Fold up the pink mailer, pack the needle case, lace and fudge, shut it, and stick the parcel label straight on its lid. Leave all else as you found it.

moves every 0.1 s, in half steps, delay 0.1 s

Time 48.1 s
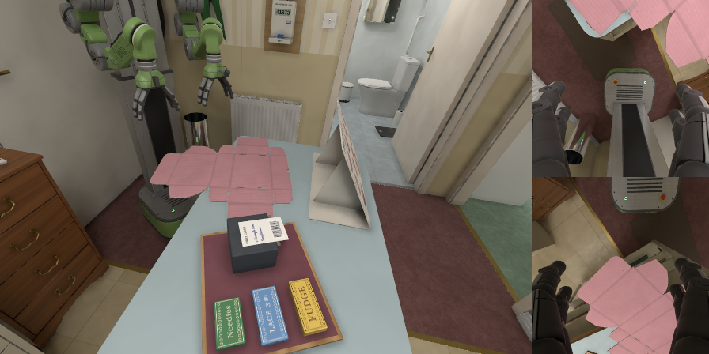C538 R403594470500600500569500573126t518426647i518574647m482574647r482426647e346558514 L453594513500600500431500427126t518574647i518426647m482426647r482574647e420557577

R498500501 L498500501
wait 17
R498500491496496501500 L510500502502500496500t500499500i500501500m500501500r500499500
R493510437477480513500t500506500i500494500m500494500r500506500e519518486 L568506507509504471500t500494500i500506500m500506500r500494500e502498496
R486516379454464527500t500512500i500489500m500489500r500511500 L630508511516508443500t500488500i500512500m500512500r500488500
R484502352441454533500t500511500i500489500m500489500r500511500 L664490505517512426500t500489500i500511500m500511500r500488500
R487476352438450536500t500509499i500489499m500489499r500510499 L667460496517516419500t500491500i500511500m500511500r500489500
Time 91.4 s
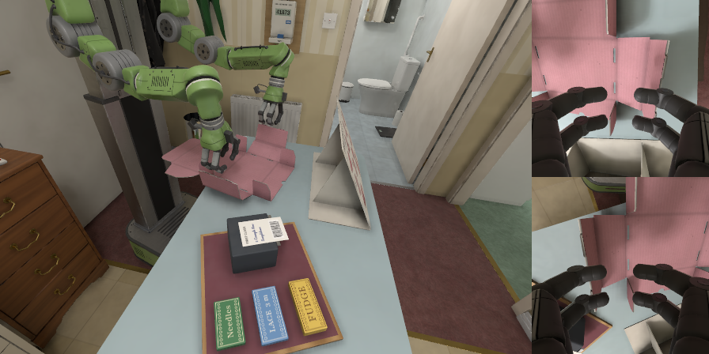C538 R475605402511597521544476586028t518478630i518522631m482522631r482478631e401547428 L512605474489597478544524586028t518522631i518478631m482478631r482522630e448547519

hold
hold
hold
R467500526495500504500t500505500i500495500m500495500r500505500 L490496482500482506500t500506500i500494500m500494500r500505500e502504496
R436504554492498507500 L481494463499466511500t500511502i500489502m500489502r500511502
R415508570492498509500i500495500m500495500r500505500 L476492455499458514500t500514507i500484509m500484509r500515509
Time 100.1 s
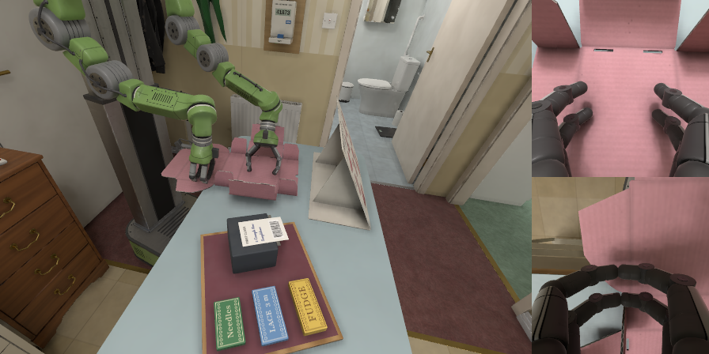C538 R453632415491600501514500599000t519492630i518504630m482507630r482494629e387558439 L506632432492581441401500514080t519548647i518452647m482456646r482551646e453552509

Lm500494501
Lm500494501r500496502
Lm500493501r500495502
Lm500492501
R504502499 Lm500491502r500494502
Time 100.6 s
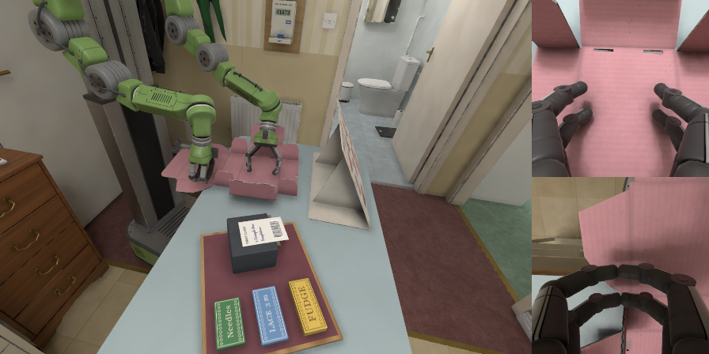C538 R453632415492600501514500599000t519492630i518504630m482507630r482494629e387558439 L506632432492581441401500514080t519548647i518452647m482456646r482551646e453552509

R509502498 Lm500490502
Lr500493503
R507502499i500498498 Lm500489501
Lm500488501r500493502
Lr500493502
R506502498i500498499 Lm500487501
R516502497 L493540504m500487500r500492502
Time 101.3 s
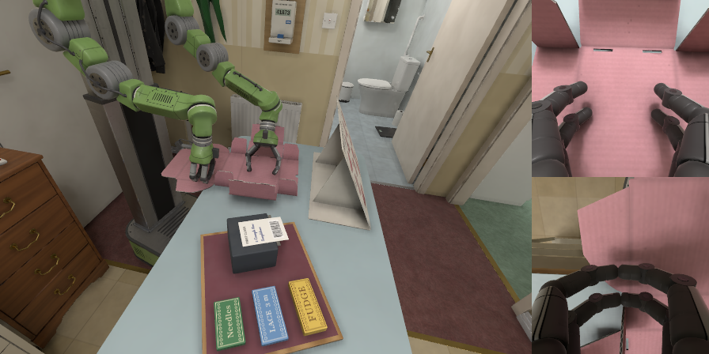C538 R454632415492600501514500599000t519492630i518505630m482507630r482494629e388558438 L506632432492581442401500514080t519548647i518452647m482455647r482550647e453552509

R529500496 L493544504m500486500
R534494494500500503500
R534484494501500504500 Lm500485500
R532476494501500507500 Lm500484500
R532472494502500509500 Lr500491501
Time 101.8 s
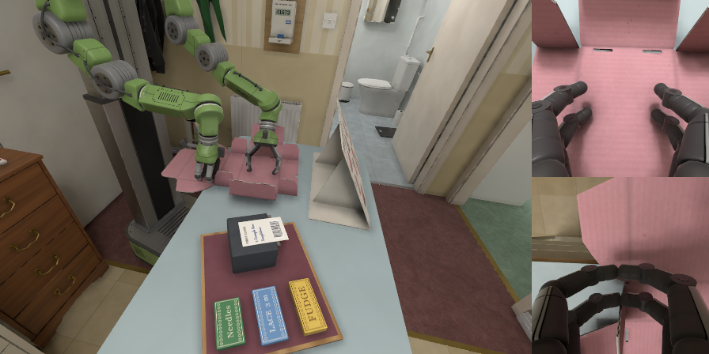C538 R459630415490600501514500599000t519492630i518505630m482506630r482494629e393557437 L506632432492581442401500514080t519548647i518452647m482455647r482549647e453552509

R539472493502500511500 Lm500483499
R546472492503500513500i500497499m500499499 Lm500483499
R539480493502500509500
R524490494501500504500m500500499r500500499 Lr500494502
Rr500499500
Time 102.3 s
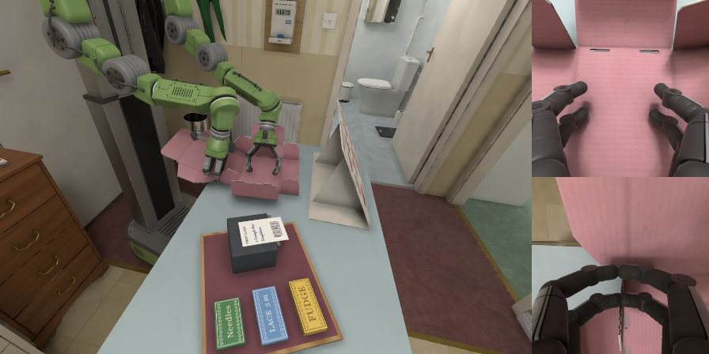C538 R465623414482598503514500599000t519492630i518505630m482506629r482495629e405552434 L506632432492581441401500513080t519548647i518452647m482450646r482546646e453552508

R510500499 Lm500488500r500495502
Ri500498498m500501500r500498500 Lm500489500
hold
Lm500490501r500497503
Ri500498499m500501500
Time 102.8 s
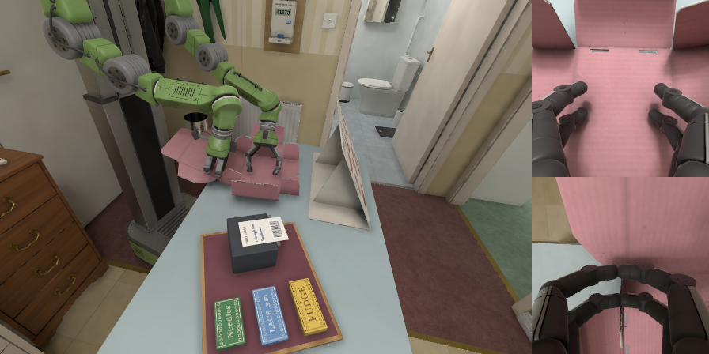C538 R465623414481598503514500599000t519492630i518505630m482506629r482494628e405552433 L506632432492581441401500513080t519548647i518452647m482449646r482546646e453552509

R516500497 Lm500491501
R527496492500498503500 Lr500498502
R539492490500498506500 L491546505m500491500
R545492490502498509500 Lm500492500r500499502
R546496492502500511500r500501500
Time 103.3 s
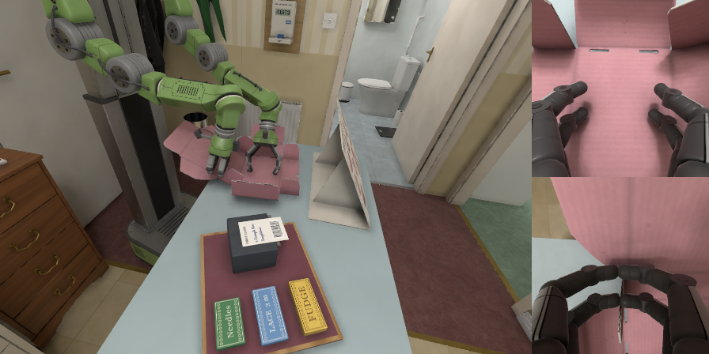C538 R468621413480598502513501599000t519492630i518505630m482506628r482492629e409550432 L506632432492581441401500513080t519548647i518452647m482450647r482546647e454552508

R549498492503500513500m500501502 Lm500493500r500500502
R550500493502500514500 Lm500493500
R551504495502500514500m500501503 Lm500493500r500500502
R553508496502500517500r500502500 Lm500493500
R551512498503500516500 Lm500493500r500500501
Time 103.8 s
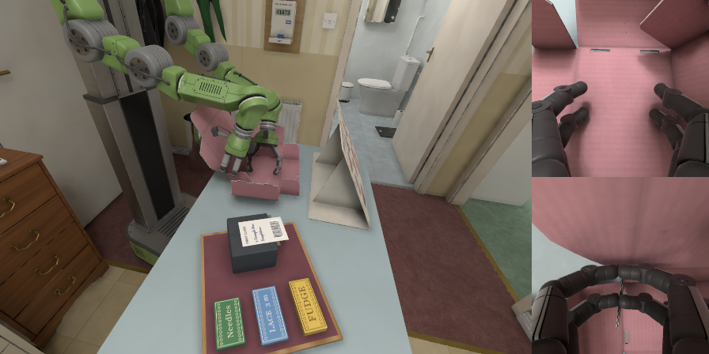C538 R478619412470595504513500599000t519492630i518505630m482505626r482492629e426543428 L506632432492581441401500513080t519548647i518452647m482451647r482547647e454552508

R536510498502500511500t500503499i500496498m500498502r500505498e556480491 Le497512500
R497504500499500498500t500508495i500487492m500490496r500514492
R465496499498500489500t500513491i500481486m500483490r500521486
R439496500498500483500t500514490i500479484m500481488r500523484 L483544507m500491501r500497502
R426504504498500483500t500513491i500480485
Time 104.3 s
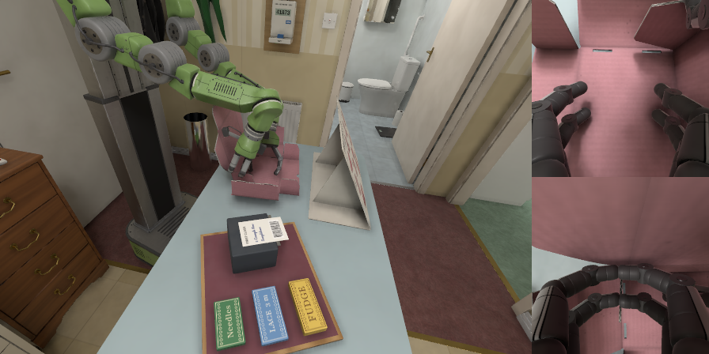C538 R482619412466594504512501599000t519493629i518503629m482505627r482493629e431542428 L507632432492581441401500513080t519548647i518452647m482453646r482550646e454551508

R437508505499500487500t500513491m500480487r500521485 Lm500491501
R467506502500500494500 Lr500498502
Rm500479486
Rr500521485 Lm500493501
Rt500509494i500485490m500484491r500516490
